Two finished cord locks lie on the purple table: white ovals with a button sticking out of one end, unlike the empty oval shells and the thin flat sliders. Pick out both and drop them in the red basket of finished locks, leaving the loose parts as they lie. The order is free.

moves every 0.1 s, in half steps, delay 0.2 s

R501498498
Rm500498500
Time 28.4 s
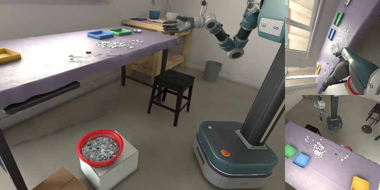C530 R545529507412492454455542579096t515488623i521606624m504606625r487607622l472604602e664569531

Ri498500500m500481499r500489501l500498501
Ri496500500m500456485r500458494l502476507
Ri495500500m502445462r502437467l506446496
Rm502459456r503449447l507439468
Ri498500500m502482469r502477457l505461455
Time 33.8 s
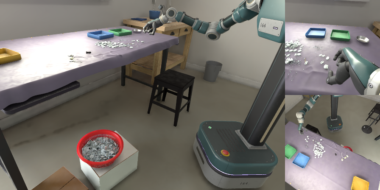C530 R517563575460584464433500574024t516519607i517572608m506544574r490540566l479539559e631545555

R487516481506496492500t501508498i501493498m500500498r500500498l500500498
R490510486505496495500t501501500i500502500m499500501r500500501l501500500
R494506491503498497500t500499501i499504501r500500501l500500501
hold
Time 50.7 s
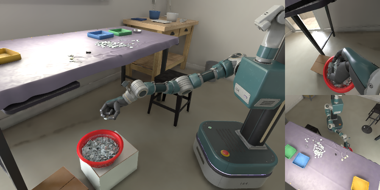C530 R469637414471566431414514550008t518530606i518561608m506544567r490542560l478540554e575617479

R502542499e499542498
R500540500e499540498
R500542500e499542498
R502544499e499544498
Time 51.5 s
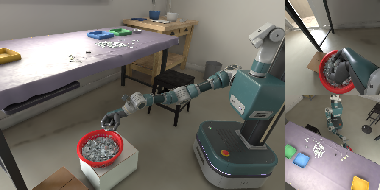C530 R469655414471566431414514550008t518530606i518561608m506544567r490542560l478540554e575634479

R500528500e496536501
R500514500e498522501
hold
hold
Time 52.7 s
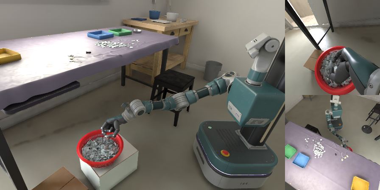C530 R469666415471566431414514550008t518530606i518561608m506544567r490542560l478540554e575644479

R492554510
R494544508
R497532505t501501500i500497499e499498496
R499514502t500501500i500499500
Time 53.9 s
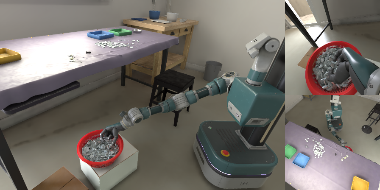C530 R467680417471566431414514550016t517525607i517568607m506544571r490541562l478540556e575645479

Ri500499501r500500502
Rr500500502l500500501
hold
Rr500499501
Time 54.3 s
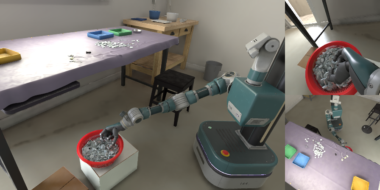C530 R467680417471566431414514550016t517525607i517569608m506543574r490542564l478540558e575645479

Rr500499501l501499501
hold
hold
hold
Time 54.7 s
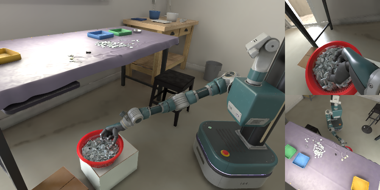C530 R467680417471566431414514550016t517525607i517568608m506543574r490541565l479539559e575645479

hold
R502490501t500497500i500503500
R505476503
R508452506
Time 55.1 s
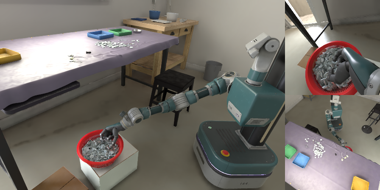C530 R467680417471566431414514550016t517525607i517568608m506543574r490540566l479539559e575645479

R513432509500502500500
R520414511501504502500
R526404518501508502500
R532398525501512502500e494490539
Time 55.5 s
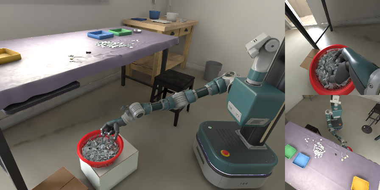C530 R469670419470566431415514550020t517522607i517571608m506543574r490540566l479539559e575645483

R537396529502516499500e493482541
R540398535502518501500e492484533
R542398534502520501500e494484524
R543398536502520501500e491476519
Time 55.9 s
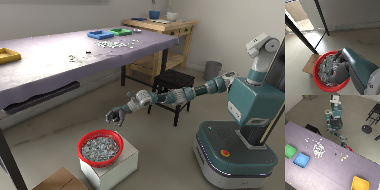C530 R475650424463566435420513558020t517522607i517571608m506543574r490540566l479539559e574643491

R543396538502522501500e490472515
R543396538502522501500e487464512
R544398540502522501500e486460508
R543396542504522501500e482440517
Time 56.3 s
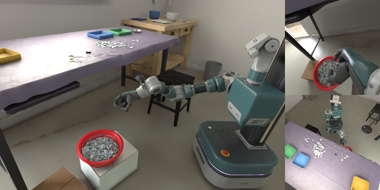C530 R483629432453566442429511570020t517522607i517571608m506543574r490540566l479539559e572639495

R541398545504522499500e482428524
R540398547504522499500e484428519
R538402550504522499500e488436509
R538402550505522497500e490436503
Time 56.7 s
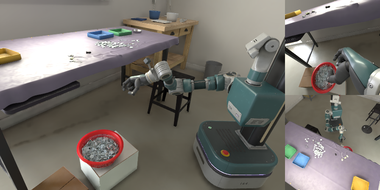C530 R492609442444567451441509580020t517522607i517571608m506543574r490540566l479539559e569628499

R538402550505522497500e492432500
R538400548506522498500
R538402548506522498500
R534408555505522497500e535320592
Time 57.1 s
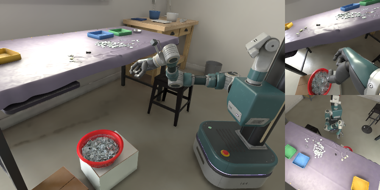C530 R499590452438569462454508589020t517522607i517571608m506543574r490540566l479539559e567615500

R529414571503524495500e552334583
R516434574504522493500e546388548
R502446584506522490500e543418536
R491464596505522488500e539434531
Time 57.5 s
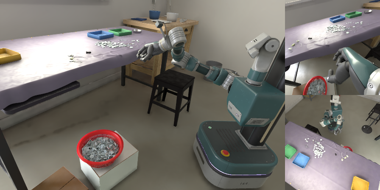C530 R505572465435571474469505595020t517522607i517571608m506543574r490540566l479539559e572586513

R483472604505522486500e541440528
R479480607507522486500e539444523
R477484606507522486500e535450513
R476494604505520486500e524466506
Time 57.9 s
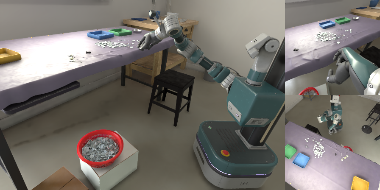C530 R503565485439578487484504599020t517522607i517571608m506543574r490540566l479539559e581571520

R474502602505520486500e510486499
R472514597505518486500
R472522588503516487500
R476528579503514487500
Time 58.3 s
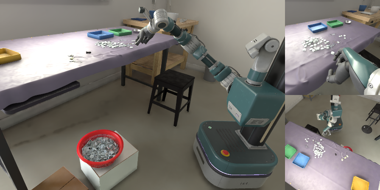C530 R498565507446584498499502600020t517522607i517571608m506543574r490540566l479539559e586563522

R480526570503512489500
R486518547502510493500
R491510529501506498500
R495504514
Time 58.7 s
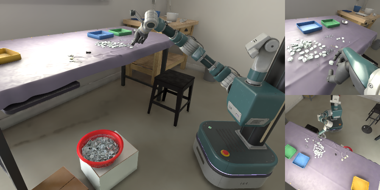C530 R493571523454589503508500600020t517522607i517571608m506543574r490540566l479539559e584566520

R498502507502502499500
hold
hold
hold
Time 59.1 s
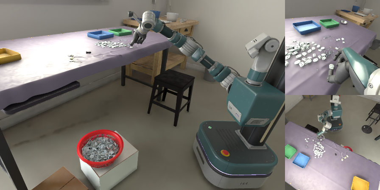C530 R492572526455589505510500599020t517522607i517571608m506543574r490540566l479539559e583567519

hold
hold
hold
R503496497
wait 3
R502500499500498500500
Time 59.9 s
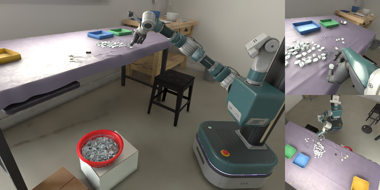C530 R492572526455589505511500599020t517522607i517571608m506543574r490540566l479539559e583567519

R502502499500496500500
R502506501500492500500
R502508501498490501500
R503508503498490501500
R503506503500490500500
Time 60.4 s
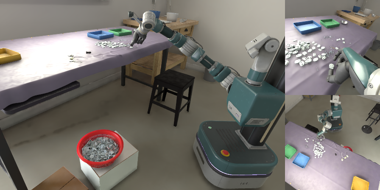C530 R492572526455589504508500600020t517522607i517571608m506543574r490540566l479539559e583567520

R501506502500490500500
R501508502e506502513
R502510499
R502510499
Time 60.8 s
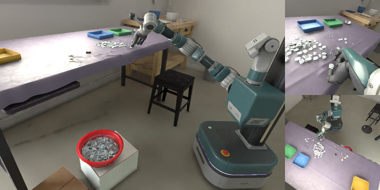C530 R492574527455589500501500600020t517522607i517571608m506543574r490540566l479539559e584569525

R501512498
R501512498
R502510499
R502510499
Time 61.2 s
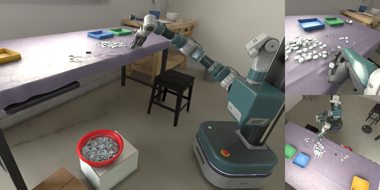C530 R492577527455589500500500600020t517522607i517571608m506543574r490540566l479539559e585569527

R502512499
R502498499i499501500
Rt499500500
hold
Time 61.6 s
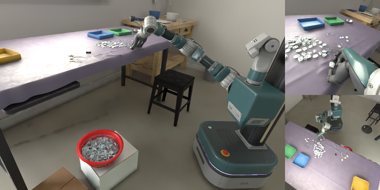C530 R492578527454589500500500600019t518522606i517570607m506543574r490540566l479539559e585570528

R501498498
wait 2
R500498500
R500500500t500503500i500497500
R500500500t501505500i501495500
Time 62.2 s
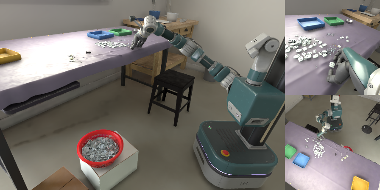C530 R492578527455589500500500600020t517522607i517571608m506543574r490540566l479539559e585570527

hold
Ri500495500
Ri500495500
Rt500502500i501495500
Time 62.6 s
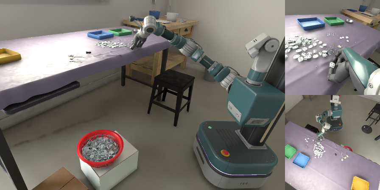C530 R492578527455589500500500600013t518527607i518567608m506543574r490540566l479539559e585570527

Rt500502500i501495500
Rt500503500i501495500
Rt500504500i500495500
Rt500500499i500499499
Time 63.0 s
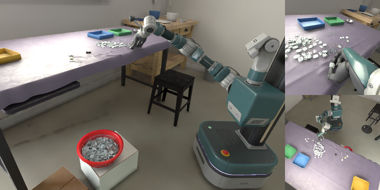C530 R492578527455589500500500600008t518529607i518561608m506543574r490540566l479539559e585570527

Rt500502498i500497498m500500498r500500499l500500499
Rt500503498m500500497r500500497l501500497
R502498499t500504498i501496498m500500497
R502494499t500502499i501497499m500500497r500500497l501500497
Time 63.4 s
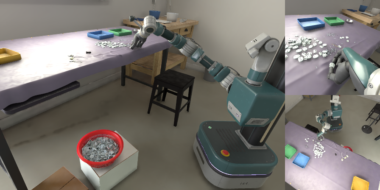C530 R492578527455589500500501600007t518530606i518560608m506543573r490540565l479539559e585570527

R502486499m500500497r500500497
R501476498t499500500i500498499l500501498
R501468498r500501498
R501462498r500501499
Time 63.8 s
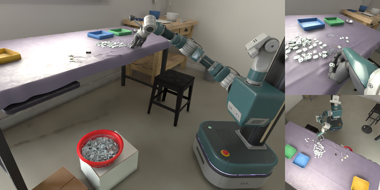C530 R492577527455589499500501600005t518532606i519559608m506543569r490540562l479539556e585570527

R502462499
R502474499
hold
hold
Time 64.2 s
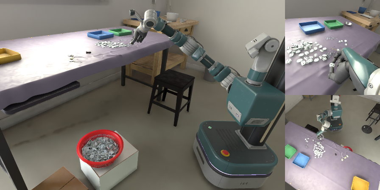C530 R492570527455589499500501600005t517531606i518560608m506543568r490541560l479540554e584566523

R501498498
hold
R504496491501498502500
R507494481501496502500
R515488463500492506500
R523484440496488509500
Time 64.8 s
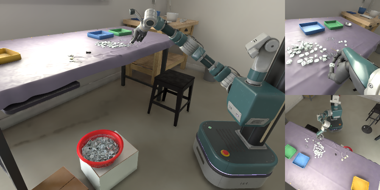C530 R492569527454589499500500600005t517531606i518560608m506543568r490541560l479540554e584566522

R530480419495484514500e516494522
R532480402496482516500e515492517
R533484394496480516500e509496512
R532494388494478516500t501501499e502504508
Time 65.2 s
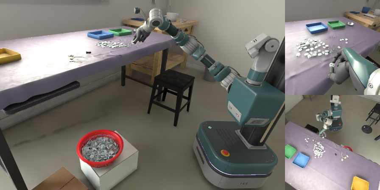C530 R495567516449586494492502600005t517531606i518560608m506543568r490541560l479540554e587565526

R530504388492478517500e499508504
R527512387490478517500i501497499m500501499e494510500
R525516387492478515500t500502499m500501498r500501499e490510494
R524520390492480515500t500501499i500498499e487510489
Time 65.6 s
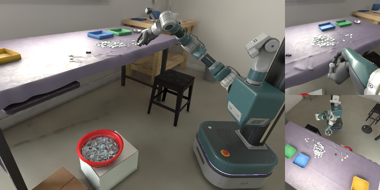C530 R501565494441579484478503597006t518531606i518560608m506543568r490541560l479540554e588565527

R517528396492480515500m500499500e482516488
R505542405493478512500m500500501e480522489
R490562418495478505500m500500501r500500501
R479576431497478503500
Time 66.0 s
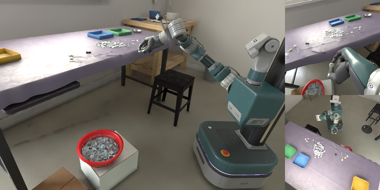C530 R505569471436571471463505593006t518531606i518560608m506544567r490542560l479540554e585567525

R471588439496478501500
R465594445496478499500
R463596446496478499500e475550490
R463596446498478501500e476548488
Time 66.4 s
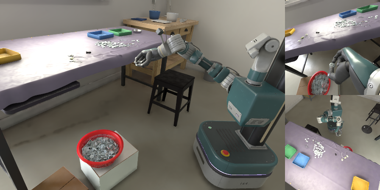C530 R503581457438568460451506587006t518531606i518560608m506544567r490542560l479540554e580575523

R463598446498478501500t500501500i501497499e477550485
R461598446498478499500i501496498e476554480
R461598448498480499500t500502499m500500499r500500499e477558477
R462596452498480499500m500500498r500500498l500501499e479554475
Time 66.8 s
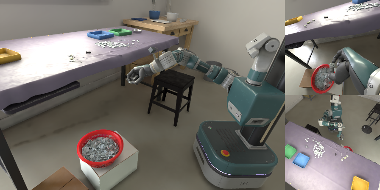C530 R494603444447567449437509577006t518531606i518560608m506544567r490542560l479540554e575585520

R461600455498480501500t500503498m500500497r499501497l500501498e480556472
R457600458498482501500i501496498e480558466
R456602458498484499500t500504498i501494498m500501498r500501498l500501498e484560463
R456600460498484499500m500501498e484558457
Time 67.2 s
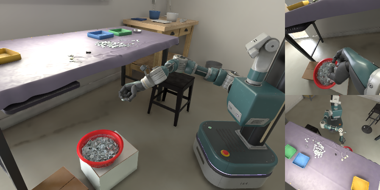C530 R486623434455567441427511567005t518532607i519559607m506544566r490542559l478541553e571595515

R457600462498484499500e487554452
R457600462498484501500
R459598463498486501500
R463596469500488500500
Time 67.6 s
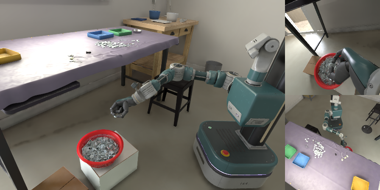C530 R478644426464567435419513558005t518532607i519559608m506545563r490543557l478542551e568607507

R470588475500492500500e498548440
R477582483500496500500
R483572490
R488564493
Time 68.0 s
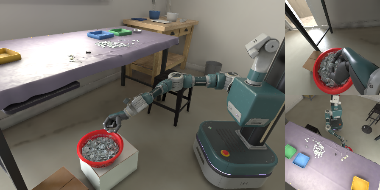C530 R470664419471567431414514550005t518532607i519559608m506545563r490543557l478542551e567618495

R493548496501500502500t499502498i500496498
R495534497t499501499i500497499m500499502r500499501l501499501
R498518499t500501499i500498499m500500501l500500501
Rt501500500i501500500m500500499r500501500l500501500
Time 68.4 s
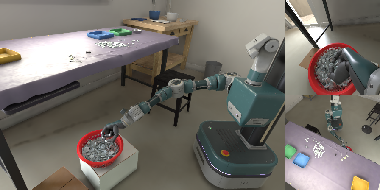C530 R467677417471566431414514549005t518532607i519559608m506545563r490543557l478542551e568626487

Rt500499500i500501500m500501499r500501499l500501499
Rt500498500i500501500m500500499
R500498500t500497500i500502499
Rt500497500i500502499
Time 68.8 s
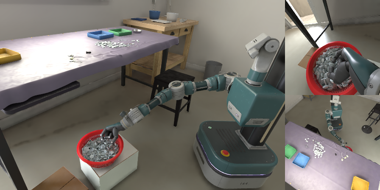C530 R467680417471566431414513549007t519531608i519560609m506545563r490543557l478542552e568627485

Rt499495500i499507499m500499504r500499502l500499501
Rt499498499m500499506r500497504l501497503
Ri499504500m500500506r500498506l501497504
Rm500500506l500499505
